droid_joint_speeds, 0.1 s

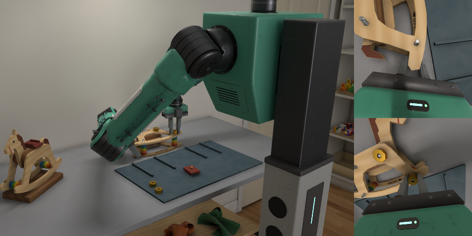R joints 84 23 -117 88 -96 60 80, 584 -104 80, 0 0 -100, -21 -98 0, 25. L joints 36 22 -46 72 73 -79 100, 594 99 17, -16 -53 -83, -95 30 0, 26. Torso joints 721. Base. Camera -684 951 673, 73 -61 -31, -64 -77 2

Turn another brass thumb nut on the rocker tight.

[0.02, -0.01, -0.03, 0.00, 0.03, -0.02, 2.15, 0.85, 0.00, 0.00, 0.00, 0.00, 0.00, 0.00, 0.00, 0.76, -0.001, 0.000, 0.000, 0.00]
